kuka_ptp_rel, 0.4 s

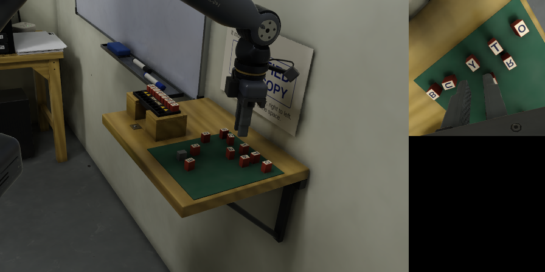R joints 62 58 59 0 63 12, 328 -509 897, 0 1 -100, -96 -27 0, 18. Torso joints 528. Base. Camera -501 -464 1304, 88 3 -47, 9 -99 9

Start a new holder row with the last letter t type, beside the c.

PTP_REL {A1 3.57, A2 4.04, A3 -5.77, A4 0.22, A5 1.79, A6 -22.39}
